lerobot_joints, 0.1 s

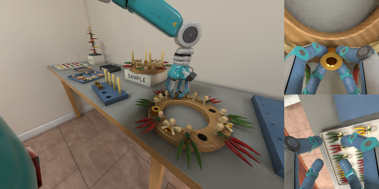R joints 85 87 -63 124 110 -94 119, 358 -321 245, -1 0 -100, 47 -88 -1, 40, tips 0 -27 123, 26 0 123, 0 27 123, -27 0 123. L joints 95 40 -107 83 -77 61 -127, 518 171 39, 2 1 -100, -100 6 -2, 19, tips 0 17 122, 17 0 123, 0 -15 122, -15 0 123. Torso joints 414. Base. Head 38 29. Camera 148 57 233, 69 55 -48, 62 -78 0
{"right_j1.pos": 85.4, "right_j2.pos": 87.5, "right_j3.pos": -63.5, "right_j4.pos": 124.2, "right_j5.pos": 110.1, "right_j6.pos": -93.8, "right_j7.pos": 119.4, "right_grip.pos": 32, "right_thumb_x.pos": 0.0, "right_thumb_y.pos": -26.6, "right_thumb_z.pos": 122.8, "right_index_x.pos": 26.4, "right_index_y.pos": 0.0, "right_index_z.pos": 123.2, "right_middle_x.pos": 0.0, "right_middle_y.pos": 26.8, "right_middle_z.pos": 123.0, "right_ring_x.pos": -26.8, "right_ring_y.pos": 0.0, "right_ring_z.pos": 122.8, "left_j1.pos": 95.2, "left_j2.pos": 40.3, "left_j3.pos": -106.6, "left_j4.pos": 83.2, "left_j5.pos": -76.6, "left_j6.pos": 60.7, "left_j7.pos": -126.9, "left_grip.pos": 15, "left_thumb_x.pos": 0.0, "left_thumb_y.pos": 17.0, "left_thumb_z.pos": 122.4, "left_index_x.pos": 16.9, "left_index_y.pos": 0.0, "left_index_z.pos": 122.8, "left_middle_x.pos": 0.0, "left_middle_y.pos": -14.9, "left_middle_z.pos": 122.2, "left_ring_x.pos": -14.9, "left_ring_y.pos": 0.0, "left_ring_z.pos": 122.7, "t1.pos": 414.1, "forward.pos": 0.0, "left.pos": 0.0, "turn_left.pos": 0.0, "pan.pos": 38.5, "tilt.pos": 28.6}

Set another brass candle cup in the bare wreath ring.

{"right_j1.pos": 85.4, "right_j2.pos": 87.5, "right_j3.pos": -63.5, "right_j4.pos": 124.2, "right_j5.pos": 110.1, "right_j6.pos": -93.8, "right_j7.pos": 119.4, "right_grip.pos": 32, "right_thumb_x.pos": 0.0, "right_thumb_y.pos": -26.7, "right_thumb_z.pos": 122.8, "right_index_x.pos": 26.5, "right_index_y.pos": 0.0, "right_index_z.pos": 123.1, "right_middle_x.pos": 0.0, "right_middle_y.pos": 26.9, "right_middle_z.pos": 123.0, "right_ring_x.pos": -26.9, "right_ring_y.pos": 0.0, "right_ring_z.pos": 122.7, "left_j1.pos": 95.2, "left_j2.pos": 40.3, "left_j3.pos": -106.6, "left_j4.pos": 83.2, "left_j5.pos": -76.6, "left_j6.pos": 60.8, "left_j7.pos": -126.9, "left_grip.pos": 3, "left_thumb_x.pos": 0.0, "left_thumb_y.pos": 8.0, "left_thumb_z.pos": 118.0, "left_index_x.pos": 2.4, "left_index_y.pos": 1.5, "left_index_z.pos": 115.3, "left_middle_x.pos": 1.5, "left_middle_y.pos": -3.4, "left_middle_z.pos": 116.2, "left_ring_x.pos": -2.4, "left_ring_y.pos": 1.5, "left_ring_z.pos": 116.7, "t1.pos": 414.2, "forward.pos": 0.0, "left.pos": 0.0, "turn_left.pos": 0.0, "pan.pos": 38.4, "tilt.pos": 28.6}
